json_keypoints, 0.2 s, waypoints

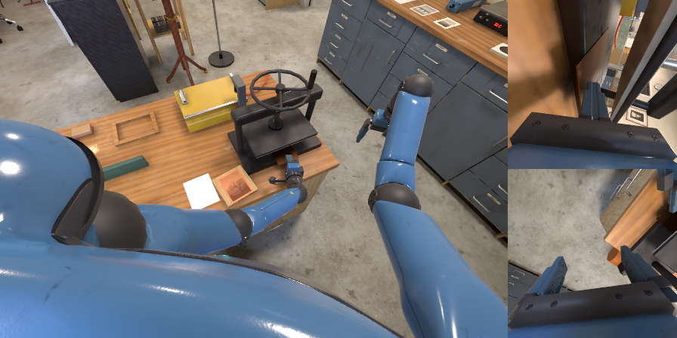R 683 -216 224, 0 0 -100, 0 100 0, 94. L 654 61 18, 88 35 -32, 30 11 95, 0. Camera 94 23 821, 48 18 -86, 35 -94 0
{"right": {"points": [682.6, -215.7, 344.0, 682.7, -272.8, 224.1, 682.5, -158.8, 224.0]}, "left": {"points": [548.7, 19.3, 56.1, 657.4, 62.6, 27.4, 651.4, 60.3, 8.4]}}

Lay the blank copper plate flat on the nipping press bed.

{"right": {"points": [682.3, -215.6, 344.2, 682.4, -272.6, 224.3, 682.2, -158.6, 224.2]}, "left": {"points": [552.8, 23.8, 48.5, 661.5, 67.0, 19.8, 655.6, 64.7, 0.9]}}
